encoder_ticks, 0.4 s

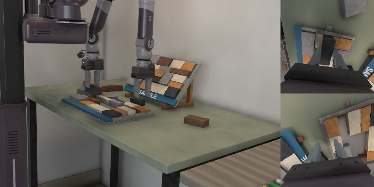R joints -12 60 15 104 -9 1 -78, 393 -122 80, 0 0 -100, -99 -14 0, 45. L joints -29 30 64 102 0 -17 -46, 227 96 85, 0 0 -100, 96 26 0, 38. Torso joints 905. Base. Camera -234 -1478 413, 40 89 -22, 91 -40 5
1917,2731,2219,3234,1948,2056,1165,45,1714,2391,2781,3211,2049,1859,1530,38,905,0,0,2048

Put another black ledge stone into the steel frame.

1917,2730,2221,3234,1947,2055,1166,45,1675,2390,2797,3216,2127,1815,1495,27,905,0,0,2048
